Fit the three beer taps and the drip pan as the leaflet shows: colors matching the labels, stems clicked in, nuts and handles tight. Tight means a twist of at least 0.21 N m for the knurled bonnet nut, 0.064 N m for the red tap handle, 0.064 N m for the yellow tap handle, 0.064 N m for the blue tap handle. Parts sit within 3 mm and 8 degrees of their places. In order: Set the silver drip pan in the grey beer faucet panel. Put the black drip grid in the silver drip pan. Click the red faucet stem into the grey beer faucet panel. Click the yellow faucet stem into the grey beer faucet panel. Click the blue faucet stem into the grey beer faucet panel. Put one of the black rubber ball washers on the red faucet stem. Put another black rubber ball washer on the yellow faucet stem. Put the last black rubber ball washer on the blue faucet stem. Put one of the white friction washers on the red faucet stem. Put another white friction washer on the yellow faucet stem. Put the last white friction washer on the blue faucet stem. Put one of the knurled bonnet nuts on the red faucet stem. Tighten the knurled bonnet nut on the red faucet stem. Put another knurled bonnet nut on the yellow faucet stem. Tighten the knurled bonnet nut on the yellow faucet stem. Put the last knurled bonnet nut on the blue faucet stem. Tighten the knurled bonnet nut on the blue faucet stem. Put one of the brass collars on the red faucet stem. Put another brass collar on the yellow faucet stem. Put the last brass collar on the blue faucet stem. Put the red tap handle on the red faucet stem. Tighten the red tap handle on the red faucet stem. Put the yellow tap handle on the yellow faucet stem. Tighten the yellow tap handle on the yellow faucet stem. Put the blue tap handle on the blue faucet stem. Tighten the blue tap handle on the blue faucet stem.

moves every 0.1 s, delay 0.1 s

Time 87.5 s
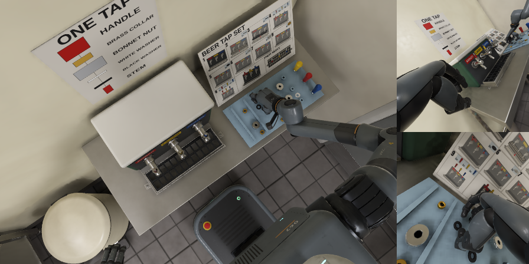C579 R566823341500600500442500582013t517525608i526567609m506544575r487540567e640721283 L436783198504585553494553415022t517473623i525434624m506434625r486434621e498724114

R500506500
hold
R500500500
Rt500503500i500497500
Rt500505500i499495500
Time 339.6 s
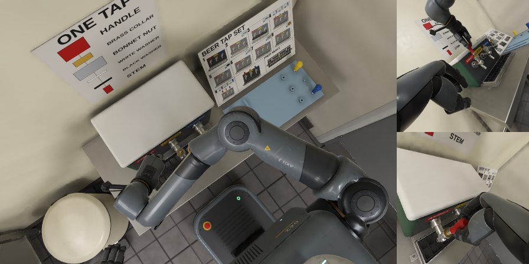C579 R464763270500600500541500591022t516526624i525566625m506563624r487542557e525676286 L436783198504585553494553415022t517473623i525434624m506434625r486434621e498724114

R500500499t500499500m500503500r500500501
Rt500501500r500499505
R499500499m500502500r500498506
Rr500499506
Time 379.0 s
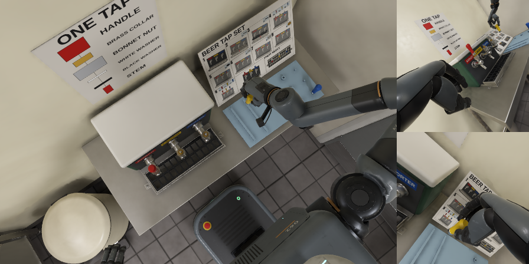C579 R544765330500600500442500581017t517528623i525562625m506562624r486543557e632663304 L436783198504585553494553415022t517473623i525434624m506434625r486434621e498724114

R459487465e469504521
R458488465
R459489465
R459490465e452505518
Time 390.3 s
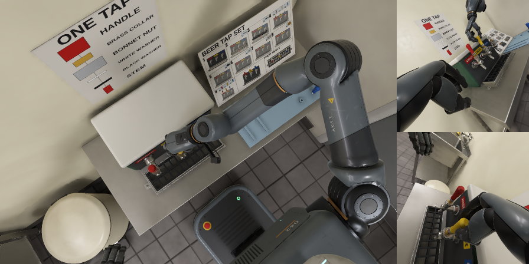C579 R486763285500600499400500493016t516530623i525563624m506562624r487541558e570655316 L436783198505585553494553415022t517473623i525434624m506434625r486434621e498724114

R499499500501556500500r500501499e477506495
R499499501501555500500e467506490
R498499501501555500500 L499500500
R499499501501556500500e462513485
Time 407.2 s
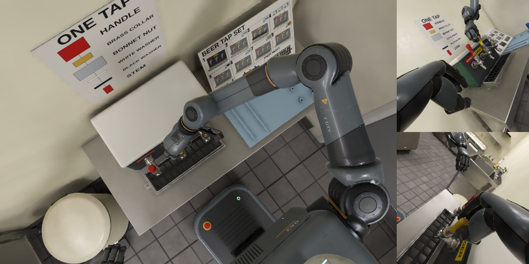C579 R486763286501600500419500441016t516530624i525564624m506561624r487540561e567658316 L436783198505585553494553416022t517473623i525434624m506434625r486434621e498724114

R499499499500555501500r500501497e504494499
R499499499500555501500
R499499500500556500500
R498499500501555500500t503513496r500501499e471506492
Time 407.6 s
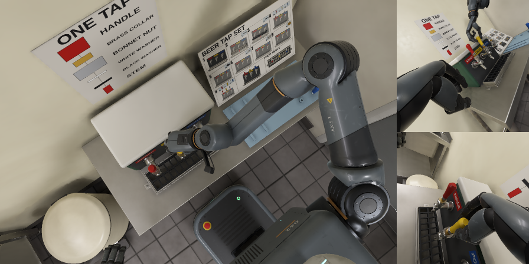C579 R486764286500600499402500520016t516530624i525563624m506561624r487541558e570656316 L436783198504585553494553415022t517473623i525434624m506434625r486434621e498724114

R498499500501555500500e463507488
R498499500501555500500
R498499500501556500500e462515484
R498499500501556500500
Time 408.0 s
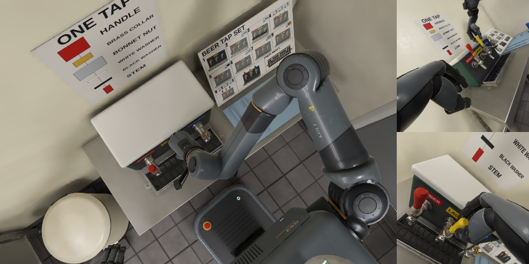C579 R486764286500600499449501586016t517529623i525563624m506561624r487542557e557660313 L435783198504585553494553415022t517473623i525434624m506434625r486434621e498724114

R498499500501555500500e469521484
R499499501501551500500t501508498i500497499m500498499 L500500501
R499499501501541500500t500501500i500499500m500499500e482515488
R499499501500528499500t500499500i500501500m500501500
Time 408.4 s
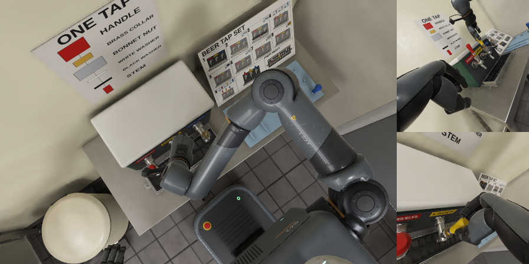C579 R486764286500600500525500597017t517529623i525563624m506561624r487542557e544669307 L435783198505585553494553415022t517473623i525434624m506434625r486434621e498723114

R500499500500513500500t500499500i500502500m500502500
R500499500500504500500t501499500i500503500m500503500
Rt501498500i500503500m500503500
R499500500
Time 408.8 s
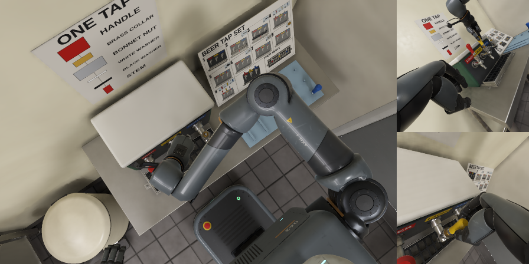C579 R486763286500600500542500591022t516526624i525566624m506564624r487542557e541671305 L436783198504585553494553415022t517473623i525434624m506434625r486434621e498724114

R498500500500495500500
R499500500500484500500m500502500r500499502
R500500500500472500500t500501500m500502500r500499505
R500500500500458500500m500502500r500498506e516482510
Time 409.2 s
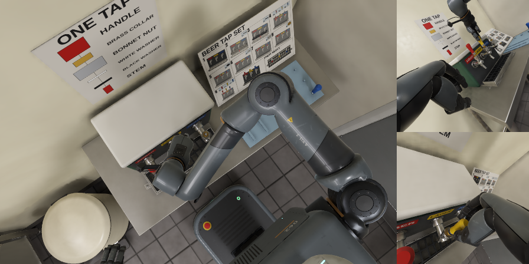C579 R486763286500600500527500596025t517525624i525567624m506566624r487541558e542670305 L435783198505585553494553415022t517473623i525434624m506434625r486434621e498724114

R501500500500448500500r500499506
R501499500500445500500r500500505e530478515
R501500500500445500500i500501500r500500503
R500500500499444500500e537484515
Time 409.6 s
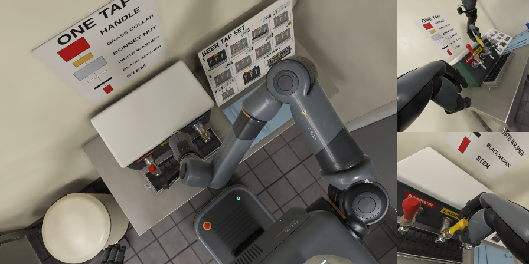C579 R486763286501600501453500588025t517525624i525567624m506567624r487540565e551662310 L436783198505585553494553416022t517473623i525434624m506434625r486434621e498724114

R500500500499444500500
R501500500500444500500e535491511
R501500501500444500500
R501500501499444500500
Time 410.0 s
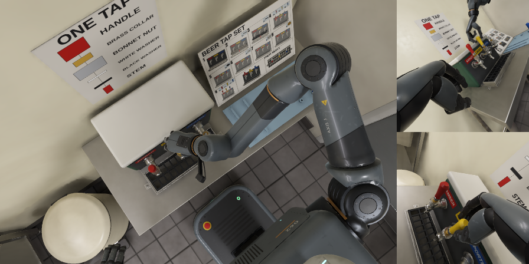C579 R486763285501600501403500523026t517525624i525568624m506567624r487540566e566657315 L436783199505585553494553416022t517473623i525434624m506434625r486434621e498724114

R500500501499445500500
R500501501499445500500
R500500501499444499500m500501501e485508498
R500500500499444499500
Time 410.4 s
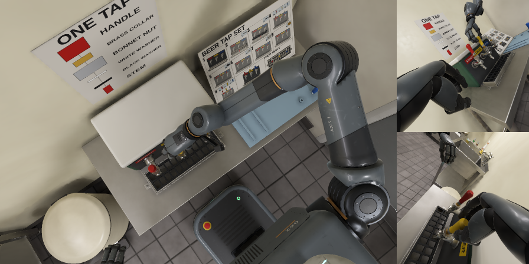C579 R486764285499600501417500444026t517526624i525568624m506567624r487540566e569656316 L436783198504585553494553415022t517473623i525434624m506434625r486434621e498724114

R500500501500445499500t500506499i500496500m500496500r500500501
R499500500500445499500t500506500m500495500
R499500500500449499500i500496500m500495500
R499499499499459499500t500499500i500496500m500496500
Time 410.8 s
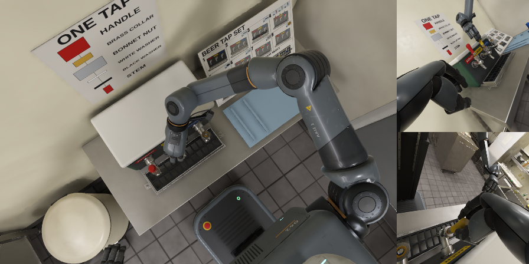C579 R486764286499600501486501401019t517529624i525565624m506564625r487540567e557662313 L436783199504585553494553415022t517473623i525434624m506434625r486434621e498724114

R499499499499477499500t500504499i500499500m500499499r500500499
R499499500500502499500t500510497i500497499m500497498r500500497e502505502
R500500500500525500500t500515496i500496499m500496498
R500499500500542500500t500513496i500495498r500500497
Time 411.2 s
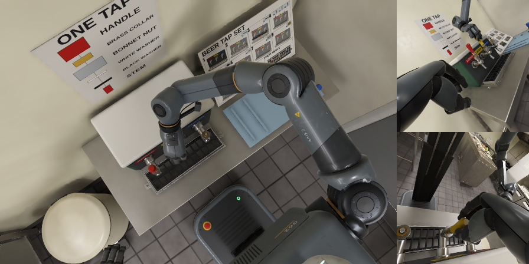C579 R486764286500600500504500400017t517530624i525564625m506563624r487540565e551666310 L435783198505585553494553415022t517473623i525434624m506434625r486434621e498724114

R500499499500552500500t501513496i500494498m500495498r500500497
R499499499500555501500m500494498r500500497
R499499499500556501500r500500497
R499498500500556501500r500500497
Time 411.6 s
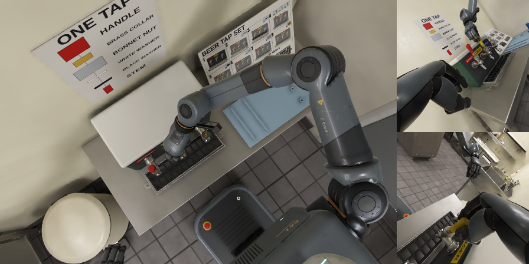C579 R486764286501600500434501425016t517531623i525564624m506563624r487540561e565661316 L436783199505585553494553415022t517473623i525434624m506434625r486434621e498724114

R498498500499555501500
R498499500500555501500m500495498r500501497e499488497
R498498500501555501500
R498498501501555501500e488511499
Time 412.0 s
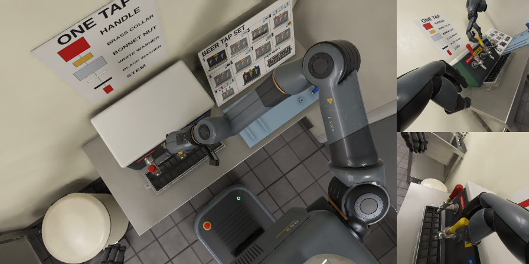C579 R486764285500600499400500500016t517530623i525563624m506562624r487541558e569655316 L436783199504585553494553415022t517473623i525434624m506434625r486434621e498724114

R498498501501555500500r500501499
R499498501501555500500
R498499501501555500500e465515489
R498499501501556500500e462515485
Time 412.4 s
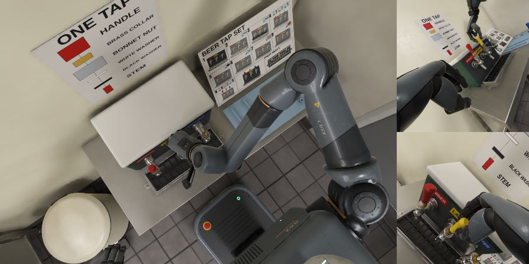C579 R486764285500600499433501574016t517530623i525563624m506562624r487542557e561661315 L435783198504585553494553415022t517473623i525434624m506434625r486434621e498724114

R500498502501556500500
R500499502501556500500e469520484
R500499502500551500500t501508498i500497499m500498499
R500498501500540499500t500502500i500499500m500499500
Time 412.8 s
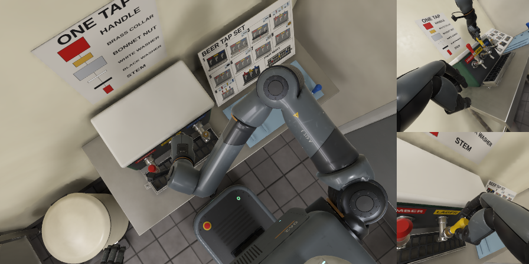C579 R486764285499600500509500600016t517530623i525563624m506562624r487542557e547669309 L435783198505585553494553416022t517473623i525434624m506434625r486434621e498724114

R501498501500527499500t500499500i500501500m500501500
R501499501500513500500t500499500i500502500m500502500
Rt500499499i500503500m500503500
R500500500m500503500
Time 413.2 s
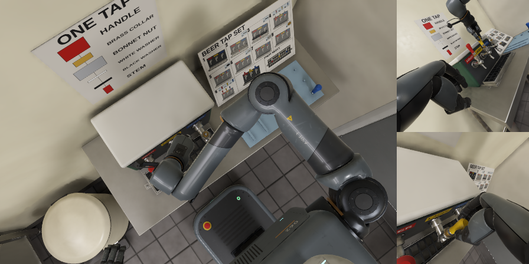C579 R486764286500600500542500591021t516526624i525565624m506563624r487542557e543674306 L435783198505585553494553415022t517473623i525434624m506434625r486434621e498723114

R499500499i500501500
hold
R499500500500496500500
R499500500500485500500e502491501
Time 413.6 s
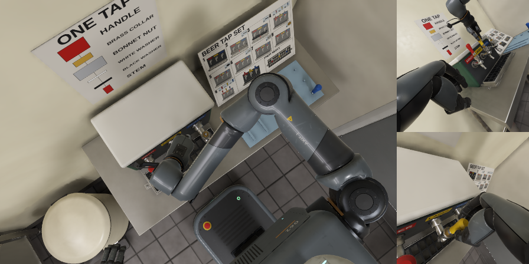C579 R486764286500600500541500591023t516526623i525566624m506566624r487542557e543674306 L435783198505585553494553415022t517473623i525434624m506434625r486434621e498723114

R500499500500472500500
R500499500501458500500m500501500r500500501
R500500500500448500500r500499502e524480514
R501500500500444500500m500501500
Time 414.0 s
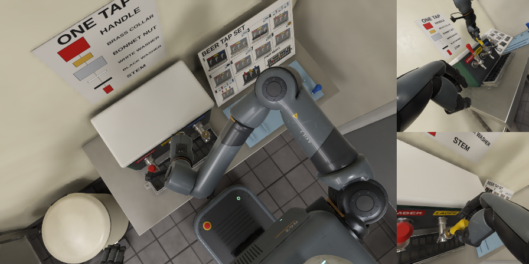C579 R485764286500600500493500600023t516526623i525566624m506566624r487542557e546669308 L435783198505585553494553416022t517473623i525434624m506434625r486434621e498724114

R501500500500444500500e535480516
R501500500500445500500e538482515
R500500500500444500500e538485513 L500500500
R500500500499444500500
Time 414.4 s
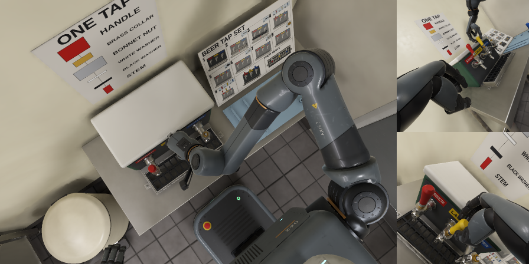C579 R486764285501600501421500561024t517526623i525566624m506567624r487541559e560661314 L436783198505585553494553416022t517473623i525434624m506434625r486434621e498724114

R501500501499445500500t500499501i500497501m500496501r500499508e527491506
R501500501499444500500m500496500
R500500501499448500500i500496500m500495500
R500499501499460500500i499493500m500495500
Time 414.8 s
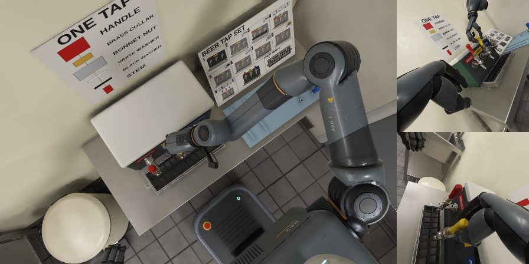C579 R486764285500600501402500482022t516525624i525564625m506564625r487540566e570657316 L436783198504585553494553415022t517473623i525434624m506434625r486434621e498724114

R500500501499477500500m500495500
R500500500499502500500i500499500m500495500
R501500500500525500500t501506499i500497498m500499499
R501500501500542500500t501511498i500495498m500499499r500500498e502502501
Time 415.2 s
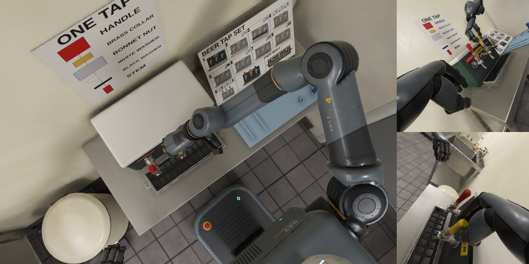C579 R485764285500600500406500465019t516524624i525561626m506559625r487540566e570656316 L435783198505585553494553415022t517473623i525434624m506434625r486434621e498724114

R501500501499552500500t501515496i499493497m500496497r500500497
R500500501500556501500t501512497e485507498
R500500501500557501500t502512497i499491497m500493497r500500497
R499499500500557500500i499491498r500500497e466511490
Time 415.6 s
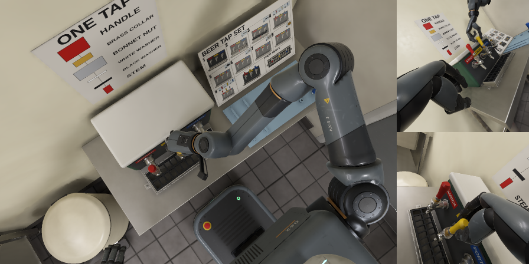C579 R486764286500600499408500539016t515528623i525561625m506560624r487540564e568658317 L436783198504585553494553415022t517473623i525434624m506434625r486434621e498724114

R500499500500557500500t505512497i499492498
R500499500501556500500r500500497e461515484
R502499500501552499500t508513498i500495499
R502499500501542499500
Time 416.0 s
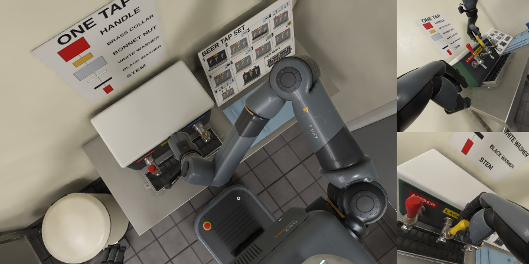C579 R485764286499600499467501594016t513527623i524558624m506561625r487540560e554664312 L435783198505585553494553415022t517473623i525434624m506434625r486434621e498724114

R504500500501533499500t506513497i500497499m500490496r500501498e482512490
R505500501500529500500e487509492
R506500500500528500500t501510497m500490496e490511494
R506499499500529499500m500489495r500501499e489511493
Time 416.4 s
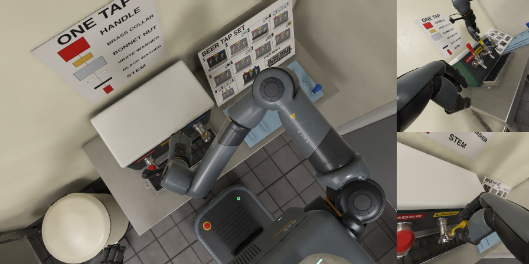C579 R485764286499600500515500599013t518529623i524556624m506563625r487541558e545670308 L435783198505585553494553415022t517473623i525434624m506434625r486434621e498724114

R505500499500524499500 L502499501
R505500498500513499500
Ri500502500m500490496r500501499
hold
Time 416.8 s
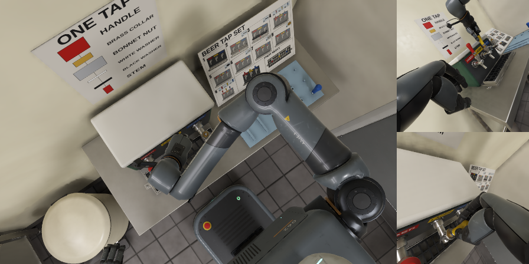C579 R484764286500600500541500591013t517530623i524554623m506563625r487542557e542674306 L435783199505585553494553415022t517473623i525434624m506434625r486434621e498724114

hold
Rt501506498m500493497 L502499498
R504500497t499501500i500498500m500499500
Rt499499500m500501500
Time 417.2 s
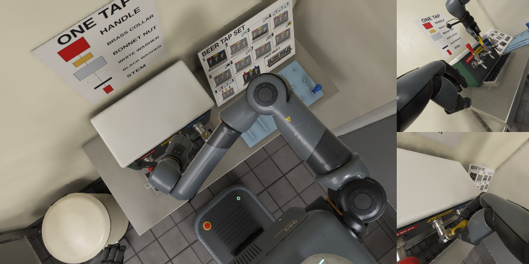C579 R485764286500600500541500591015t518529623i524557624m506563625r486543556e542674306 L435783199505585553494553415022t517473623i525434624m506434625r486434621e498724114

Rt499499500i500499500m500502500
Rt499498500i500501500m500502500
R504500498t499498500i500502499m500503500 L501499499
R504500498t499496500i501508500m500504500r500499503
Rt500498500i501510500m500503499r500498506
Rt500499500i501510500m500501499r500497507
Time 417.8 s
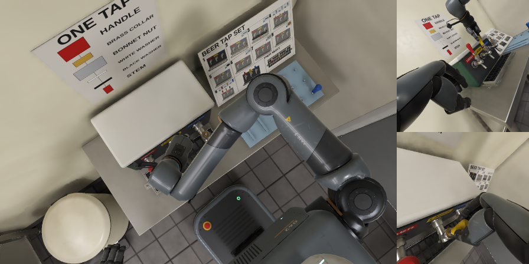C579 R485764286500600500541500591022t517526624i525561624m506567626r486542557e542674306 L435783198505585553494553415022t517473623i525434624m506434625r486434621e498724114

Rt500501500i500505500r500499506
R499497500i500501501r500500504
R499488501i500498501r500500503
R503482502t500496500i500502500m500504500r500500502
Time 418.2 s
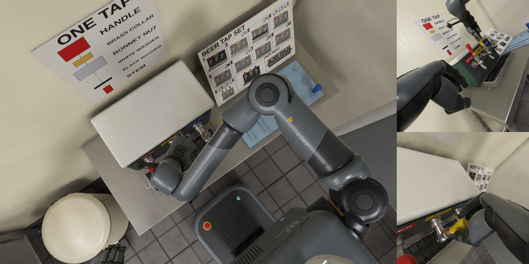C579 R486763286500600500541500591027t517525623i526570624m506568625r487540565e542674306 L435783198505585553494553415022t517473623i525434624m506434625r486434621e498724114

R513482506500499500500t500496500
R524489512500498500500m500503500
R536501520500496500500
R544510525500495500500e538491520
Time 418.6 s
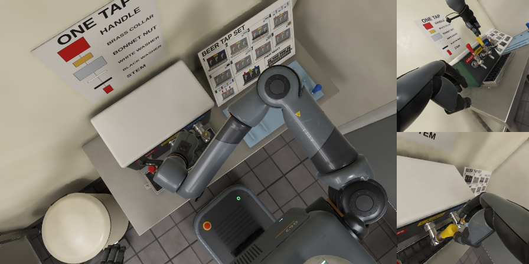C579 R491757288500600500540500592034t517522624i526571624m506572625r487540567e548669310 L435783198505585553494553416022t517473623i525434624m506434625r486434621e498724114

R548513526500495500500
R548512526500495500500
R548513525500495500500
R547513525500495499500
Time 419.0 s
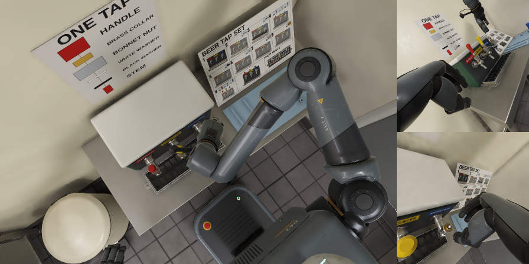C579 R511761299500600500533500595034t517521624i526572624m506572625r487540567e567666318 L435783199505585553494553415022t517473623i525434624m506434625r486434621e498724114

R547512525500495499500e557509508
R548512525500495500500e569519504
R549513525500495500500e571517497
R549513526501495500500e567511489
